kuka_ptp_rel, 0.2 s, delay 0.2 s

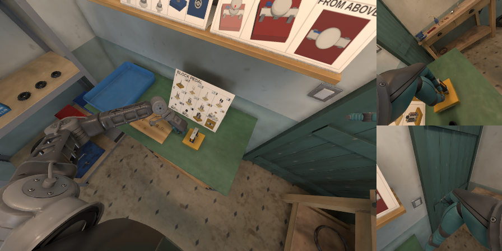R joints 113 61 -84 121 -115 98 -55, 539 -258 612, 49 29 -82, 50 -87 0, 96, tips 15 -12 123, 21 106 124, 4 106 125, -13 107 122. L joints 24 57 -43 106 87 -61 -56, 437 218 166, 1 0 -100, -12 99 0, 0, tips 15 -36 124, 16 -57 125, 6 -45 62, -10 -42 56. Torso joints 522. Base. Head 31 64. Camera 213 32 845, 38 22 -90, 51 -86 0

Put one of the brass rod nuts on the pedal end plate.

R: PTP_REL {A1 -0.01, A2 -0.01, A3 0.00, A4 0.04, A5 0.02, A6 0.01, A7 0.06}
L: PTP_REL {A1 1.95, A2 -4.26, A3 -1.73, A4 -2.75, A5 -2.11, A6 -0.97, A7 0.30}
L: GRIP(0.0)
